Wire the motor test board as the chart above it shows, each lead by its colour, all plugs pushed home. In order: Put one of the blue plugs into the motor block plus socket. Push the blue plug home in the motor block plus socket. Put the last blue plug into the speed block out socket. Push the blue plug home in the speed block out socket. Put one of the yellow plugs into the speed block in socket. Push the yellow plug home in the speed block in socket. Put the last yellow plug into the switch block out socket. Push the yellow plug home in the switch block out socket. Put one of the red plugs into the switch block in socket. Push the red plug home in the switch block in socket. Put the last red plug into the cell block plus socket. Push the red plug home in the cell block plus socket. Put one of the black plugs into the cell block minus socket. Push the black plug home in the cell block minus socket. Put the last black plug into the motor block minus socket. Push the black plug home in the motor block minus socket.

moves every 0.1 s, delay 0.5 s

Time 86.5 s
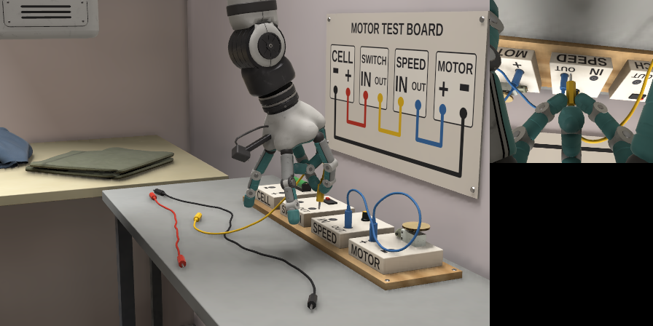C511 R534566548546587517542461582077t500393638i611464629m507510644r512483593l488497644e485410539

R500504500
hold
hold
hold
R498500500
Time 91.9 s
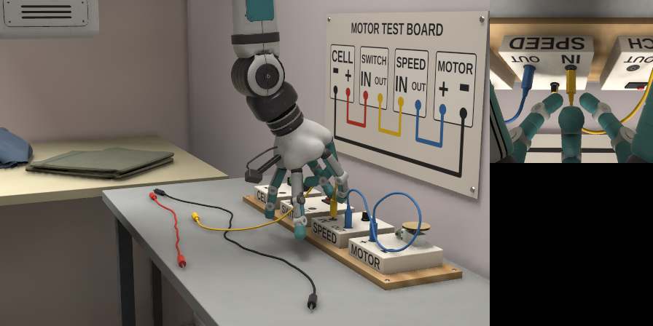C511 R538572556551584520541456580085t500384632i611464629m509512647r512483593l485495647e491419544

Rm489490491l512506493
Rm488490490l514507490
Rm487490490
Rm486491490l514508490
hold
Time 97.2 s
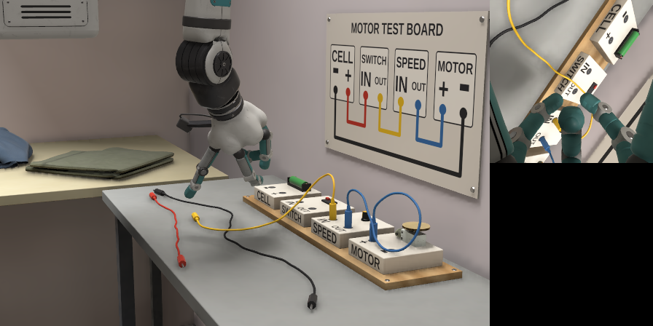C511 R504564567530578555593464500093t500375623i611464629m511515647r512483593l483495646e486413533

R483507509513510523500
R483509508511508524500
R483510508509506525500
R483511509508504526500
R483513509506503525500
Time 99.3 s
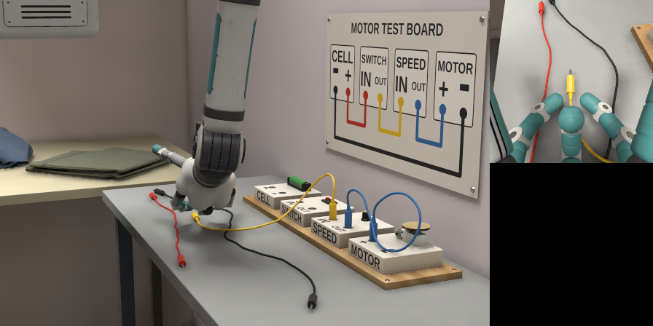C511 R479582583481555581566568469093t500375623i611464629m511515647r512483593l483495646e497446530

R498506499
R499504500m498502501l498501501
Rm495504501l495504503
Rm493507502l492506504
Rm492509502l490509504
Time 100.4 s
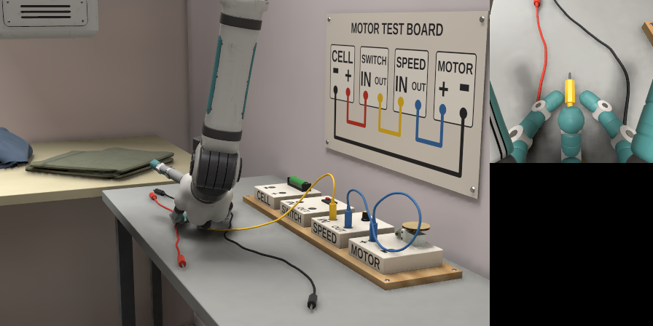C511 R478589587481554582568568471090t500379626i611464629m512512647r512483592l486493647e498454534

Rt500501500m492498497r497503507
R499501500r497504507l506508495
hold
hold
R499497500r500500499
R500490499501500500500r500499498
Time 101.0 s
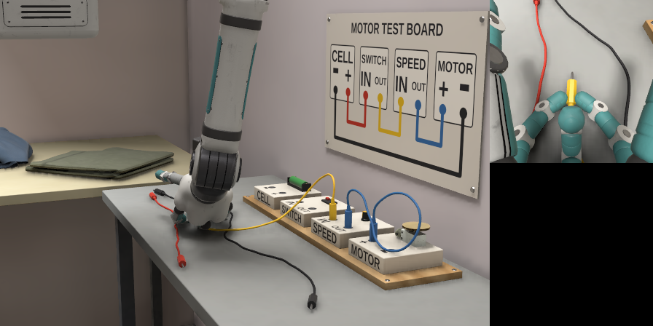C511 R478589587481555581568567470078t500393638i611464629m508508644r513482593l490495644e498454534

R505479498500501496500m492494495l509506494
R509471497500501491500m491492493r500499499l511506493
R512471496498500483500m490491492l512506492
R514475496496499475500
R515480496494496473500
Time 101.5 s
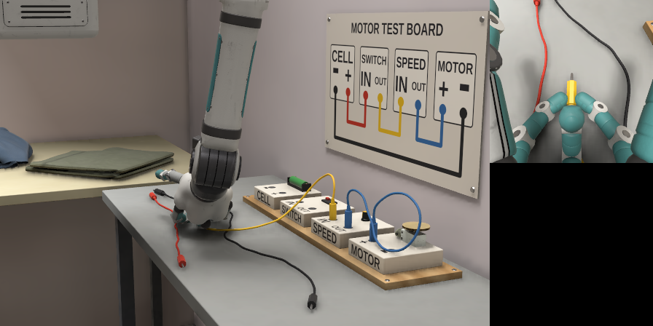C511 R478588587481555581568567470077t500394638i611464629m507511645r512484595l488497645e498452534

R516485496492494473500
R517487496490493474500
R518489496488491475500
R518490496487490475500
R517491496486489476500
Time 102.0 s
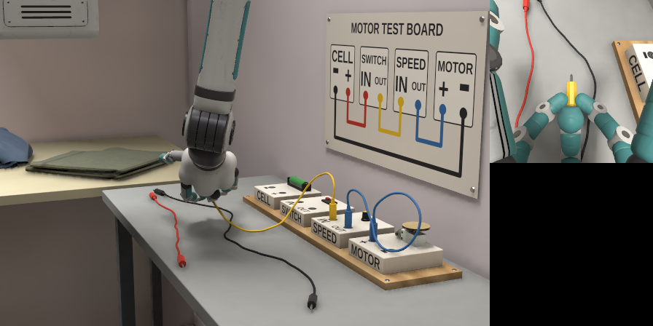C511 R485575585499562579585542468077t500394638i611464629m506511645r512482593l489497645e495433534

R518492495485487478500
R519493495484487479500
R519494495483487479500
R519495496482486480500
R520495496482485482500
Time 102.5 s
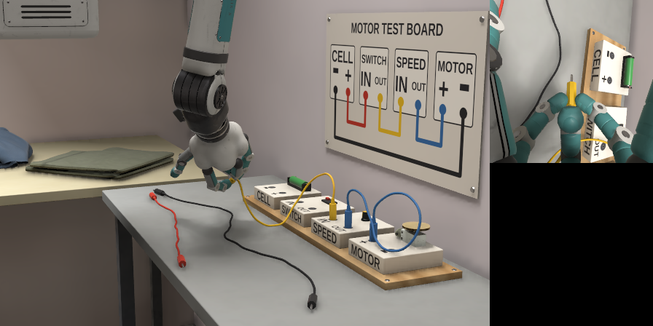C511 R496569583520573566598490481077t500394638i611464629m506511645r512482593l489497645e492421541

R520495495481485483500
R521497494480485484500
R521497495480484485500
R521498495479484486500
R522499494478485487500
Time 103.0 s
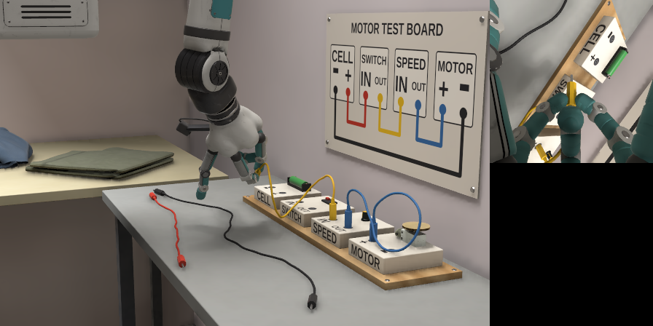C511 R507566580536580549587452515077t500394638i611464629m506511645r512482593l489497645e488414550

R523501494479485489500
R523504494481487491500
R519509495485491494500
R514513496491495497500
R508512497496498499500
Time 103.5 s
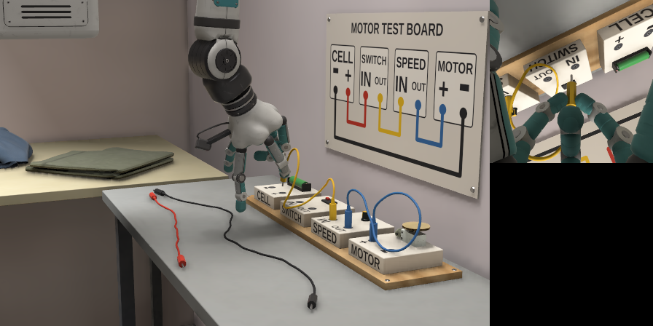C511 R520565577548583530560445558077t500394638i611464629m506511645r512482593l489497645e487412559

R502509498
R499504499
hold
hold
hold
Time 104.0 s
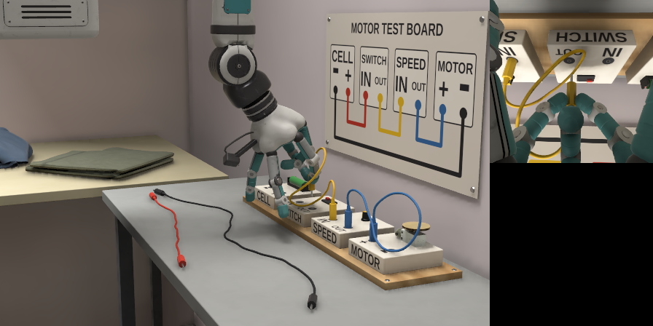C511 R531571574553583516541458581077t500394638i611464629m506511645r512482593l489497645e489417562

R498500499501500501500
R497501498502500502500
R497502497
R498502498
R499503499
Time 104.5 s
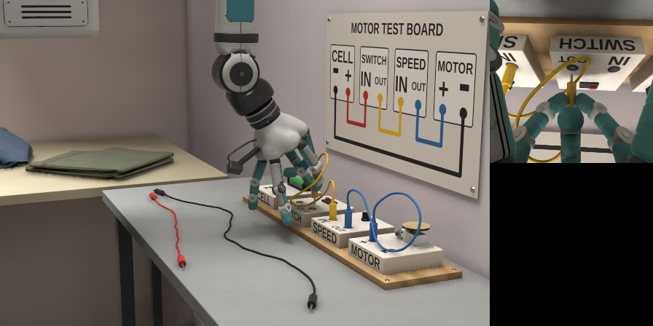C511 R531572574553583516541458581077t500394638i611464629m506511645r512482593l489497645e490418563

R499504500
R499504500
R499503499
R499502499
hold
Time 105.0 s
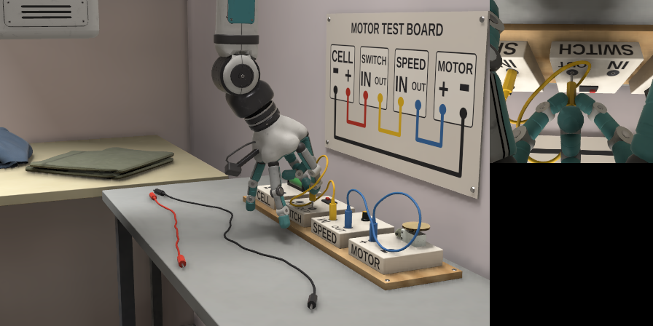C511 R530573573552584518542457580077t500394638i611464629m506511645r512482593l489497645e491419561

hold
R499503499
R499505499
R498506499
R498506499
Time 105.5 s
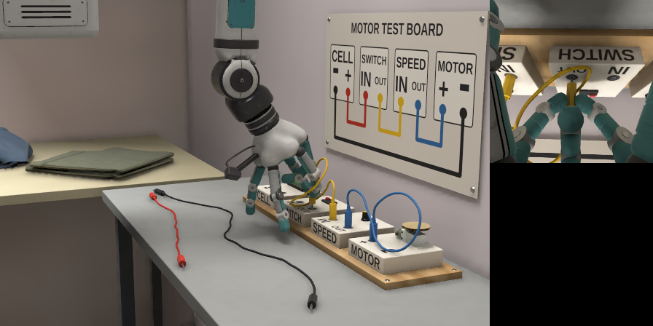C511 R530575574552584518542457580077t500394638i611464629m506511645r512482593l489497644e491421561

hold
hold
R499501500
R499499500
R499499500
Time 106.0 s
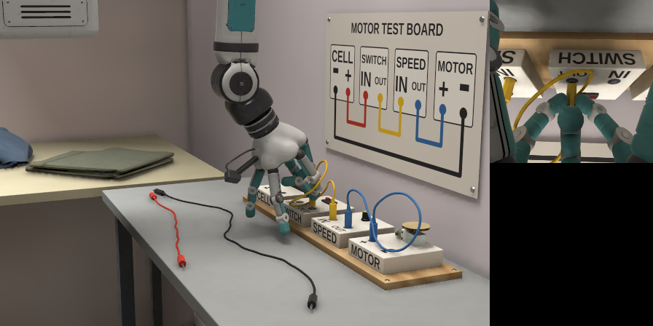C511 R530576573552583518541457580078t500394638i611464629m504512645r512482593l489497644e492422561

Rl511507493
hold
hold
Rt500497498m504506500l493498500
Rt500483486
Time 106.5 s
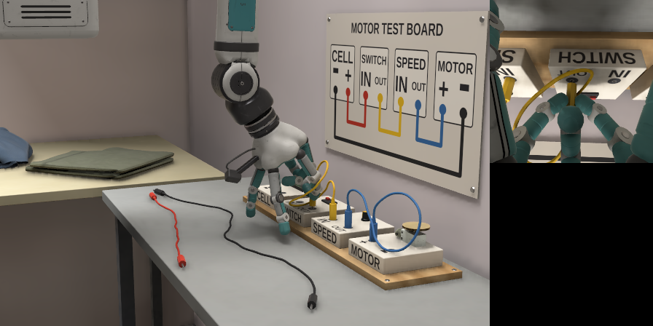C511 R530576574552584517542457580078t500394638i611464629m505512645r512482593l489497644e492422562

Rt500483486m505506500l493497500
Rt500488489m504504501l493497500
Rm502500501l497499501
Rt500499499m501498501l500500502
Rt500499499m500497501l503501502
Rl502501502
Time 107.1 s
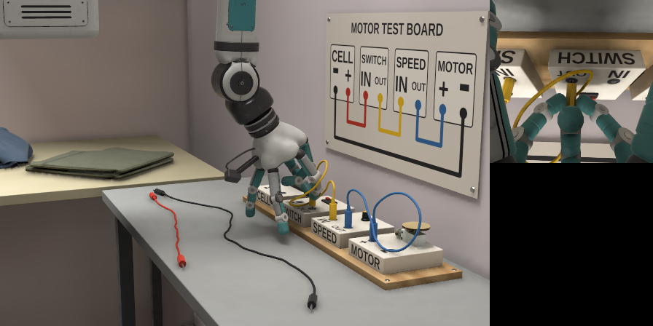C511 R530576574552584517542458580088t500383630i611464629m508516644r512482593l484495644e492422562

Rt500500501
Rl501500500
hold
Rt500501501
R500498499501500500500t500501500
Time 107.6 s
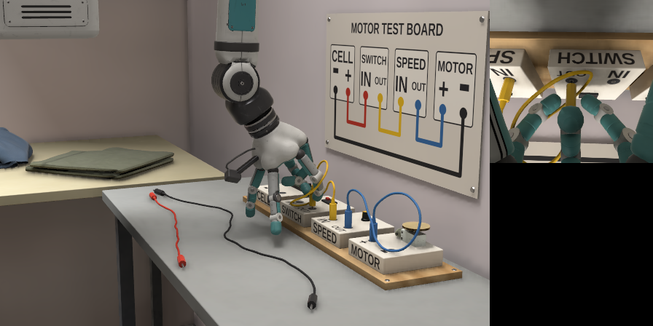C511 R530576574552584517542458580094t500375623i611464629m511516646r512482593l482494646e492422562

R501494500502499501500t500499500
R502490500503499501500
R502490500
R501493500t500501500
Rt500501501
Rt500500499
Rt500497498
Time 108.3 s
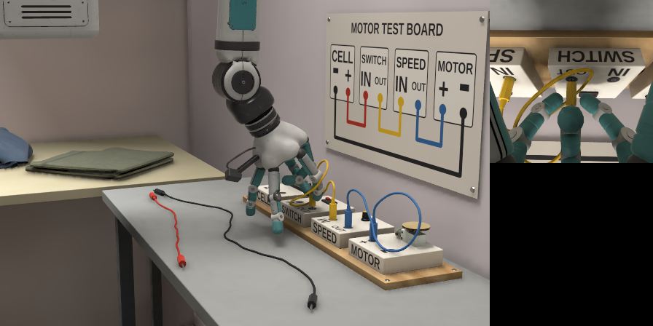C511 R530574574551584520541456580093t500376624i611464629m511515646r512482593l483494646e491420560

hold
Rt500516514m496494500l507502500
hold
Rm496493499l508503498
Rm494492497l511504496
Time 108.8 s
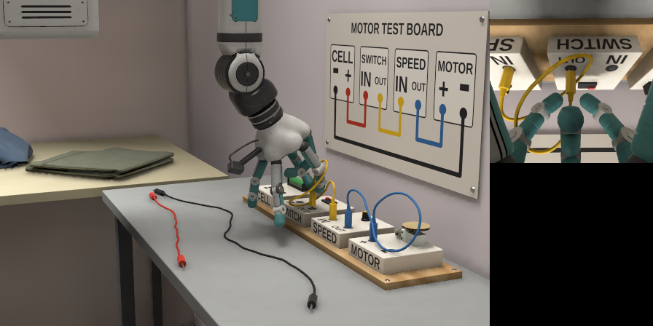C511 R531572574551584520542456579092t500378626i611464629m511515646r512482593l483494646e490418560

Rm494492496l509503496
Rm493491495l510503495
Rm492491494l512504493
Rm491490493l513506492
Rm489490491l513507491
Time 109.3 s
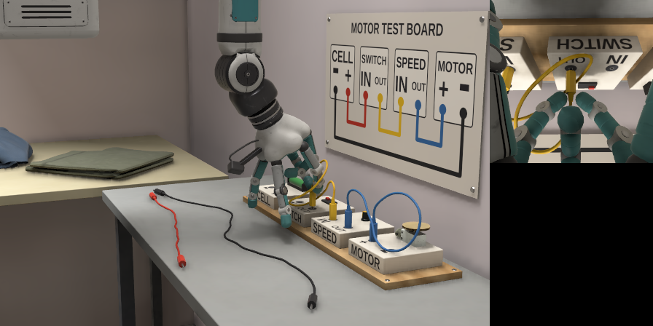C511 R531572574551584521541455579077t500392638i611464629m507509646r512482593l490497646e490418560

Rm488490490l514509490
Rm487490490l513509490
hold
hold
R498504499
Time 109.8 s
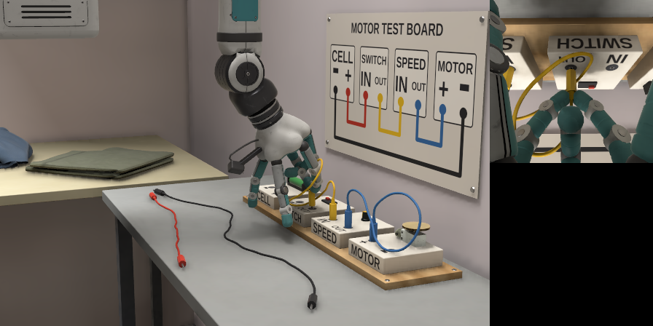C511 R531572574551584521541455579075t500393639i611464629m506506646r512482593l493496646e490418560

R497508498
R496510498m496493495l507502496
R496512499m496486492l513501494
R496513499m497483490l515498492
R496512499m500481490l517495492
R495510498l518494490
Rm500481490l518494490
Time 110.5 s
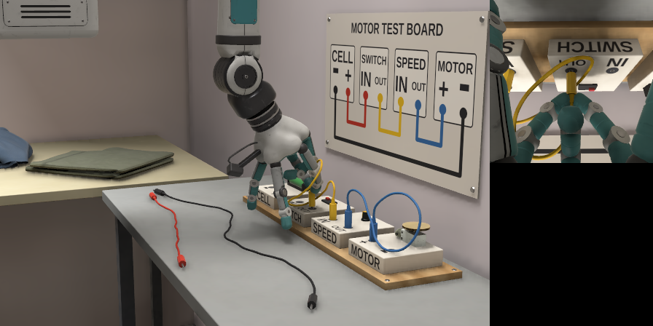C511 R530573574551583521541455579076t500393639i611464629m502510646r512482593l490500646e491420560

R495506499
R496503499
R496500499
R496498499
R496499499m492497498l505506498
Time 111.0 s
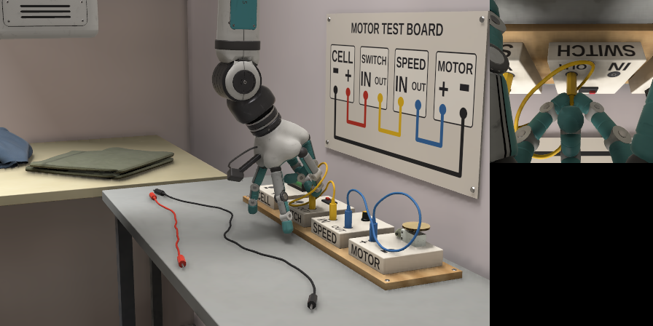C511 R531574574553582521540454579075t500393639i611464629m505508645r512482593l492499645e492421560

Rm486498497l507512496
Rm485499496l507514494
Rm483495492l511515491
Rm485492490l513512490
Rm488489490l514509490
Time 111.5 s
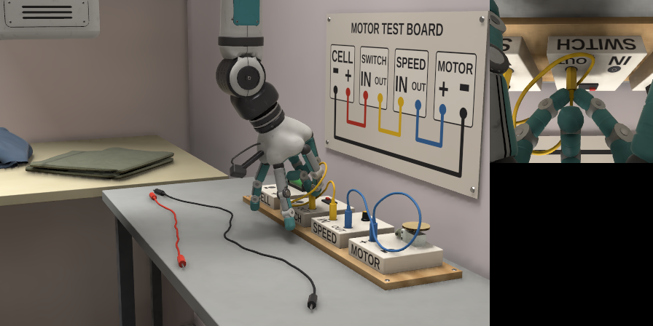C511 R531573574551583521541455579075t500393639i611464629m507505646r512482593l493495646e491420560

hold
R500498499
hold
hold
Rt500499499m501503500l493498501
